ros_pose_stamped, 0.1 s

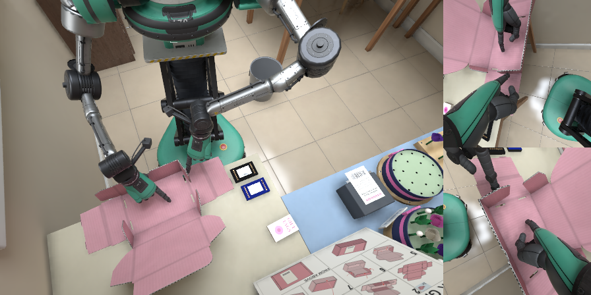R 428 -209 791, -34 -32 -88, 64 61 -47, 0, tips 30 83 87, 27 146 93, 5 41 64, -10 38 58, -24 37 55. L 334 6 830, -43 25 -87, -75 44 49, 0, tips 30 -83 88, 27 -144 96, 5 -40 63, -9 -38 58, -21 -37 54. Base. Camera 715 7 1605, -43 8 -90, 17 99 1
right_pose: {position: {x: 0.4280, y: -0.2091, z: 0.7906}, orientation: {x: -0.382, y: -0.892, z: 0.220, w: 0.097}}
right_gripper: {position: 0.0000}
right_thumb: {thumb_x: 0.0302, thumb_y: 0.0830, thumb_z: 0.0871}
right_index: {index_x: 0.0272, index_y: 0.1461, index_z: 0.0932}
right_middle: {middle_x: 0.0055, middle_y: 0.0406, middle_z: 0.0635}
right_ring: {ring_x: -0.0097, ring_y: 0.0376, ring_z: 0.0583}
right_little: {little_x: -0.0240, little_y: 0.0368, little_z: 0.0545}
left_pose: {position: {x: 0.3344, y: 0.0056, z: 0.8301}, orientation: {x: 0.480, y: -0.839, z: -0.221, w: 0.130}}
left_gripper: {position: 0.0000}
left_thumb: {thumb_x: 0.0300, thumb_y: -0.0827, thumb_z: 0.0877}
left_index: {index_x: 0.0273, index_y: -0.1442, index_z: 0.0964}
left_middle: {middle_x: 0.0050, middle_y: -0.0403, middle_z: 0.0634}
left_ring: {ring_x: -0.0094, ring_y: -0.0376, ring_z: 0.0583}
left_little: {little_x: -0.0214, little_y: -0.0373, little_z: 0.0543}
base: {forward: 0.0000, left: 0.0000, turn_left: 0.000}

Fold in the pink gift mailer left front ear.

right_pose: {position: {x: 0.4238, y: -0.2123, z: 0.7818}, orientation: {x: -0.378, y: -0.884, z: 0.251, w: 0.110}}
right_gripper: {position: 0.0001}
right_thumb: {thumb_x: 0.0305, thumb_y: 0.0829, thumb_z: 0.0870}
right_index: {index_x: 0.0262, index_y: 0.1370, index_z: 0.1033}
right_middle: {middle_x: 0.0055, middle_y: 0.0401, middle_z: 0.0637}
right_ring: {ring_x: -0.0097, ring_y: 0.0371, ring_z: 0.0587}
right_little: {little_x: -0.0239, little_y: 0.0368, little_z: 0.0546}
left_pose: {position: {x: 0.3430, y: -0.0245, z: 0.8312}, orientation: {x: 0.480, y: -0.839, z: -0.219, w: 0.129}}
left_gripper: {position: 0.0003}
left_thumb: {thumb_x: 0.0299, thumb_y: -0.0829, thumb_z: 0.0871}
left_index: {index_x: 0.0272, index_y: -0.1480, index_z: 0.0907}
left_middle: {middle_x: 0.0050, middle_y: -0.0403, middle_z: 0.0633}
left_ring: {ring_x: -0.0095, ring_y: -0.0375, ring_z: 0.0583}
left_little: {little_x: -0.0212, little_y: -0.0374, little_z: 0.0542}
base: {forward: -0.0001, left: 0.0000, turn_left: 0.000}
